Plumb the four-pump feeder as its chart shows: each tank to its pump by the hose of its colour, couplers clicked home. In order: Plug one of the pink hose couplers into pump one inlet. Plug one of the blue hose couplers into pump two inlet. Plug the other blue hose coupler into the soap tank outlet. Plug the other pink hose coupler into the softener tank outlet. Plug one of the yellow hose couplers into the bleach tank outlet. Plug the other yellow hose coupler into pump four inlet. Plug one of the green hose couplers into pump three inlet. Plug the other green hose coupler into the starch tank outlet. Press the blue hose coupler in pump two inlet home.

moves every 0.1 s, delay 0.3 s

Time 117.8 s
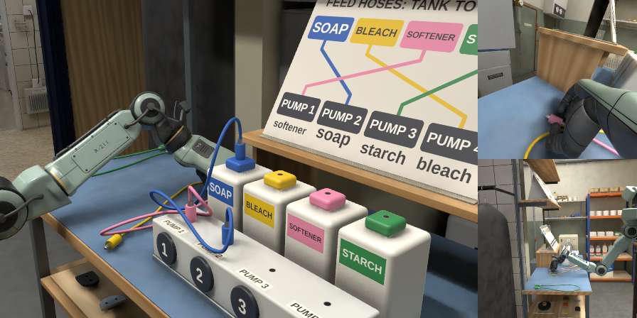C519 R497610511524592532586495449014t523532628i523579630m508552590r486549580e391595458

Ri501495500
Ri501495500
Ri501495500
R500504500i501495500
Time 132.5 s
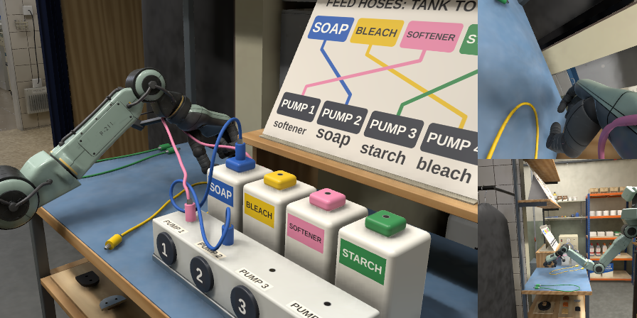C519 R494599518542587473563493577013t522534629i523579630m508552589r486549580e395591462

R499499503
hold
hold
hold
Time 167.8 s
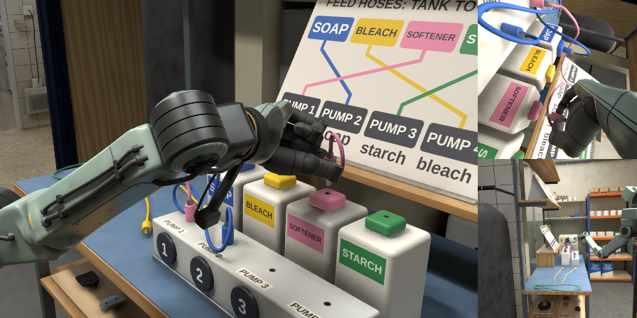C519 R535559415592536515487492599002t521540628i525569630m508554576r486551568e417577400

R500506499
R500506500
R500507500
R500507500
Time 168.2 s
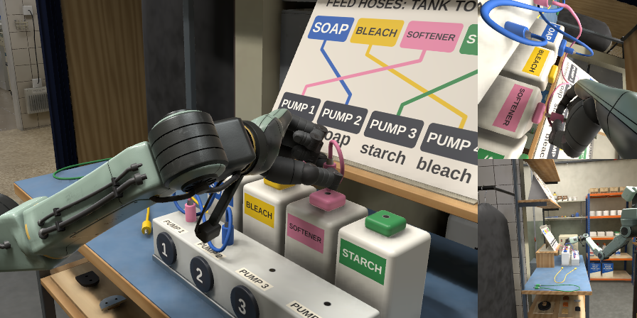C519 R535561415593534516487488598002t521540628i525569630m508554576r486551568e416579400

R500509500501500500500
R501511499503500501500
R501513499503500501500
R501512499503500501500
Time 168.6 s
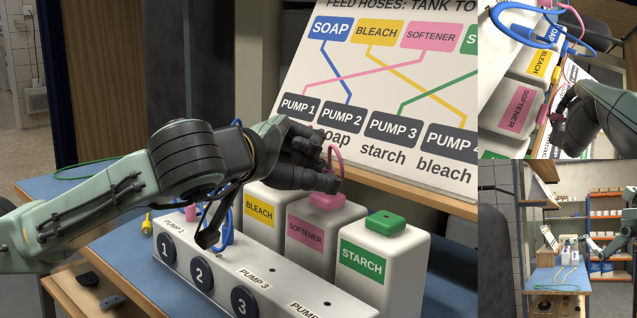C519 R535563415593533516487488598002t520540628i525569630m508554576r486551568e415580400

R502513499
R502515499502500501500
R502516499502500502500
R503514499502500501500
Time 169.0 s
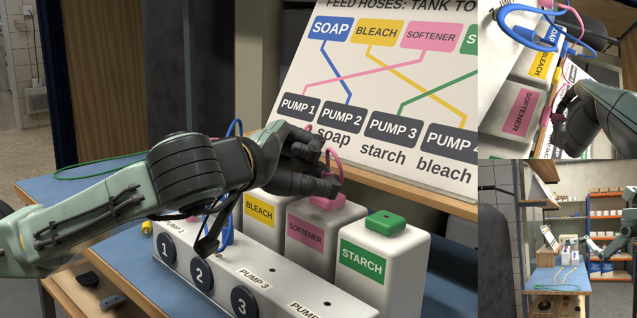C519 R535565415593532518487483598002t519541628i525569630m508554576r486551568e414581400

R502514499501500501500
R502514498
hold
hold
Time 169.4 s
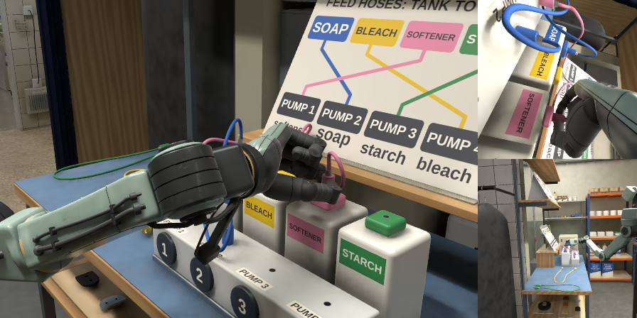C519 R535566415593532518487480597002t518541628i525570630m508554576r486551568e413581400

R501510499
R501506499500500500500
R501503500
R500501500t505517492i503483491
Rt501506498i500494498
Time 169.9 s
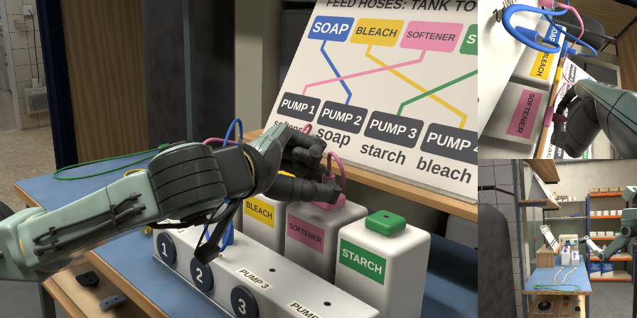C519 R535566415593533518488480597002t518541628i525570630m508554576r486551568e413581400

Rt499500500i501500500
R501501500i501500500
Rt500500499i501500499
Rt500499499i500500499
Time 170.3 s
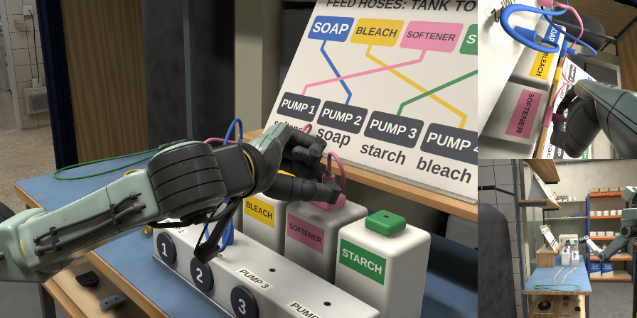C519 R535566415593533519488480597002t518540628i524570631m508554576r486551568e413582400

Rt501497499i500502499
Rt502493502i499508500m500499504r500499503
Rt503492501i498510500m500498508r500498507
Rt503497500i498506500m500498509r500497508
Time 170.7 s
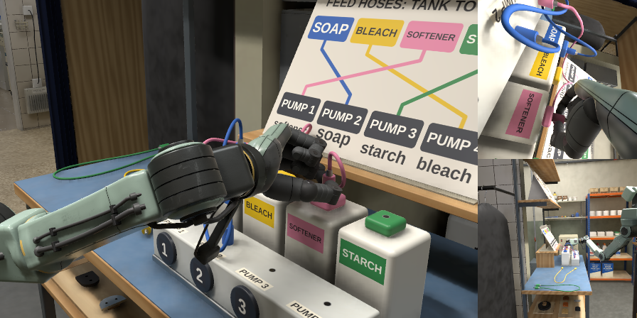C519 R535566415593533518488480597005t518538628i525572630m508554576r486551568e413582400

R499500500i499501500m500500507r500498507
R494500499t502502500m500501506r500499505
R487500498
R478496496r500500502
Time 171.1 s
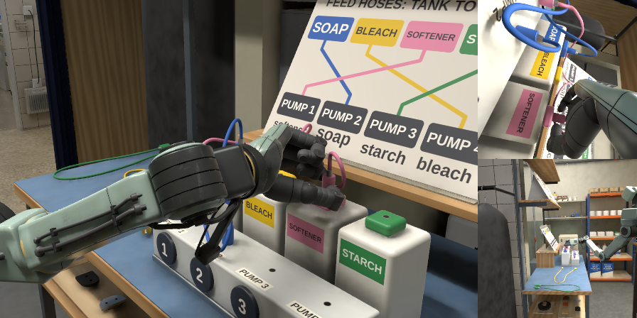C519 R535566415593533519488480597015t521532628i523581630m508551584r486548575e413582400

R471493494
R472493495
R474495498500500500500
R466497501
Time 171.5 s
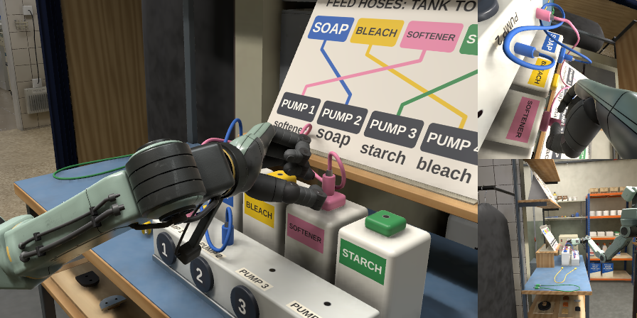C519 R528565414593533518488480597014t522533629i523580630m508553589r486548579e410585400

R455496502
R447495504
R443497506
R442500511
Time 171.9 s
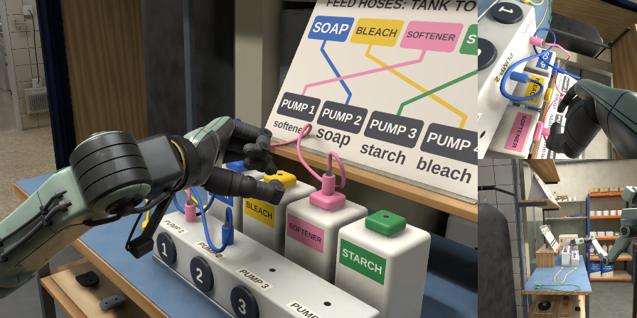C519 R513563413593533518488480597014t522533629i523580630m508553589r486548579e401591400

R444503517501499502500
R449507524502499508500
R455512530504499515500
R466518535505501521500
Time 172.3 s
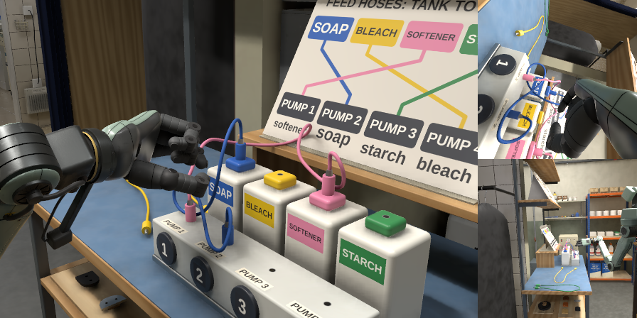C519 R488562417593533518489480597014t522533629i523580630m508553589r486548579e386601404

R477522537504503525500
R486522536503506525500
R492521533501510524500
R495520530499514522500
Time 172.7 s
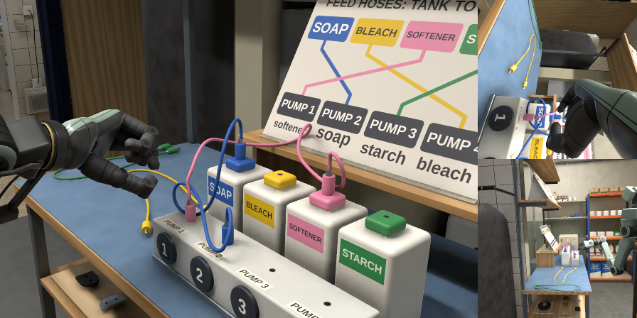C519 R470569431582554518496473596014t522533629i523580630m508553589r486548579e375607411

R497518526497518519500
R498515522496520515500
R499514518495520512500
R498513515494521509500
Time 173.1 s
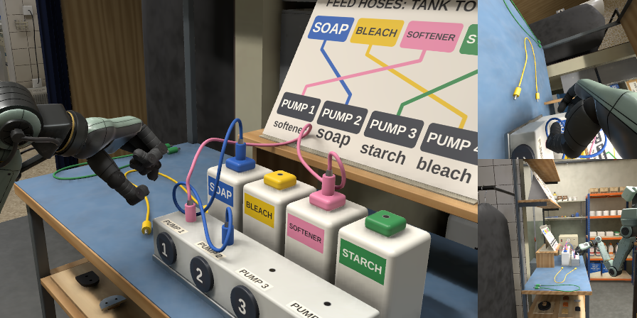C519 R466580444561579505524476594014t522533629i523580630m508553589r486548579e376607418

R498511514494522507500
R498511513493522505500
R498510511493521503500
R497510510493521502500
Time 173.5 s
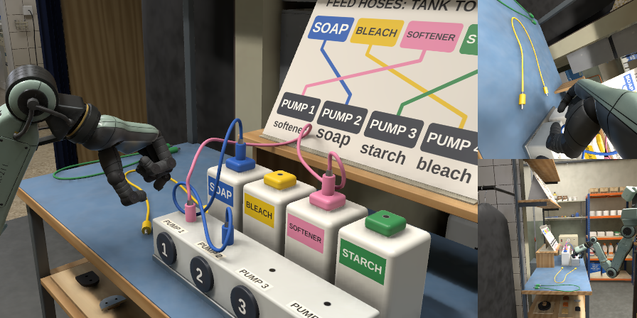C519 R465586450546588484552488584014t522533629i523580630m508553589r486548579e377607427

R496510509493522500500
R496511508492522498500
R495511508492522496500
R495511507492522494500
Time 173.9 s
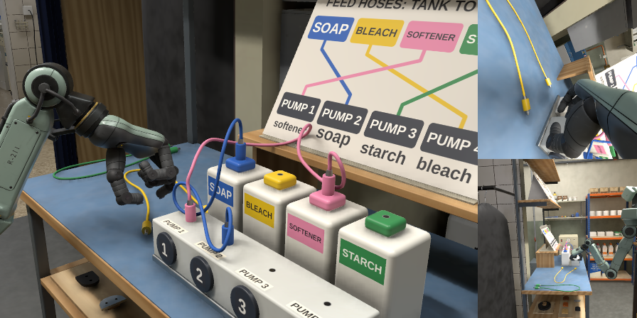C519 R463591455529587460581500559014t522533629i523580630m508553589r486548579e376607436

R495511505493519493500
R496510503495514494500
R497509502497508496500
R498508501498504498500
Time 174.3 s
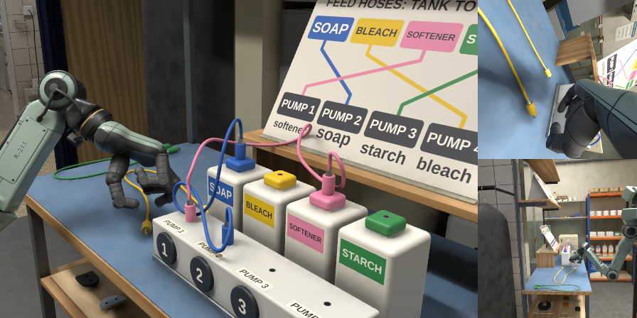C519 R460595457518580443596499529014t522533629i523580630m508553589r486548579e372607443

R499505500
hold
hold
R500501504500501500500
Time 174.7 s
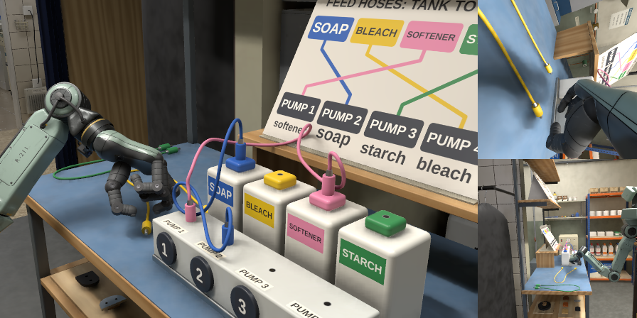C519 R459599458515577438598495517014t522533629i523580630m508553589r486548579e369608444

R499503508
R498507509499501500500
R498510509
R499513509500501500500
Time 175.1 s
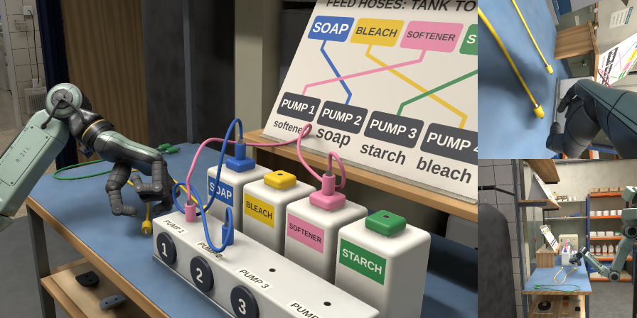C519 R459599459515577437598495516014t522533629i523580630m508553589r486548579e368608444

R499515508
R499515505500501500500
R500513502
R500511500
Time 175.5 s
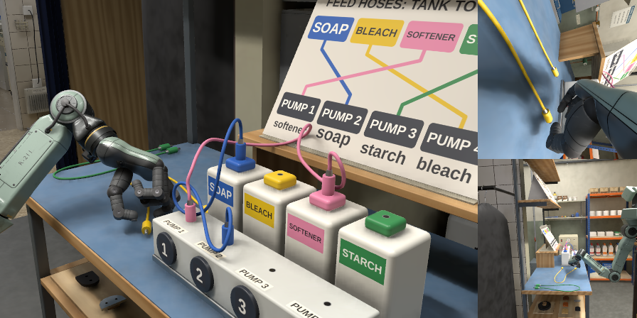C519 R458604463514576437599495515014t522533629i523580630m508553589r486548579e367608445

R500509500
R500506500
hold
hold
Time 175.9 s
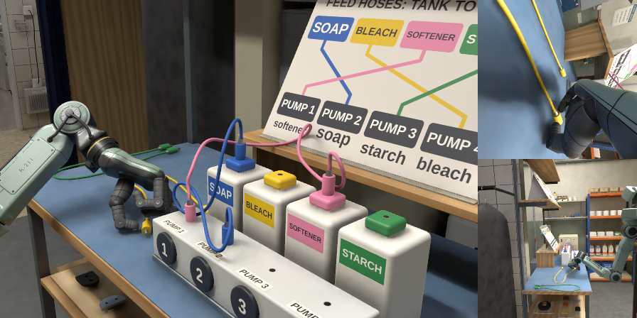C519 R458610464513576436599495514014t522533628i523580630m508553589r486548579e366608444

Rt502501501i500498500
Rt502504501i501495500
hold
Ri500495501
Ri500495500
Rt501502500
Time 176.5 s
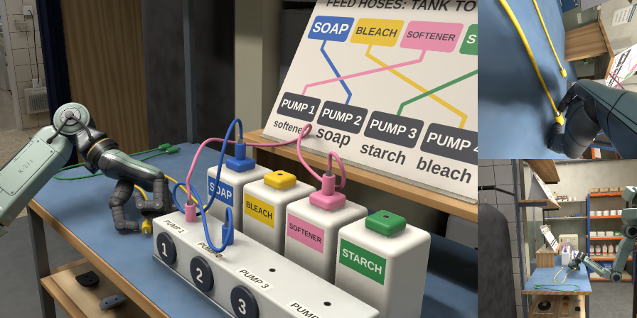C519 R458610464513576437599494514012t521534628i523578630m508553589r486548579e365609443

Rt501502500i501495500
Rt501503500i501495500
Rt501501499i500497499
Rt502510495i502490494m500500497r500501497
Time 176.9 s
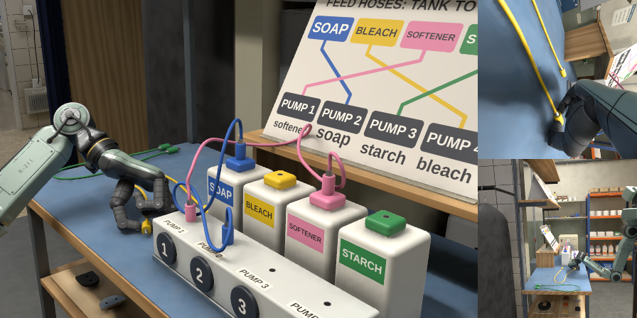C519 R458610464514576437599494514006t521538628i524573630m508553589r486548579e365609443

Rt503517491i504483490m500500496r500500496
Rt503519490i504481489
R499503500t503520491i502480490m500500496r500500497
R499503501i498481490m500500496r500500497
